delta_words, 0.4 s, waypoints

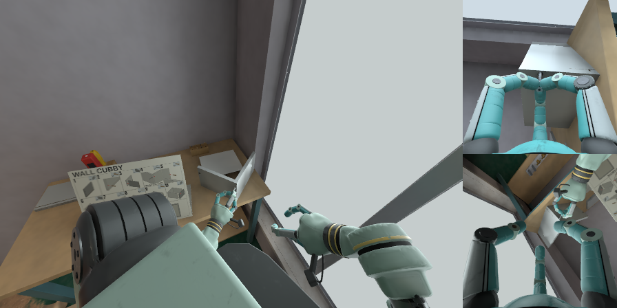R 162 466 205, -35 78 51, -54 -62 58, 50, tips 0 -33 147, 28 17 146, -28 17 146. L 4 596 412, 42 -3 91, 51 83 -21, 2, tips 0 9 131, 8 -5 132, -8 -4 132. Base. Head 46 41. Camera 1506, 0 66 75, 100 0 0

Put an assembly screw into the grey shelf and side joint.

R right 0i500500500m500500500 L right 2 down 1 away 4 close 2t500497498i497502498m503502498 B500500500
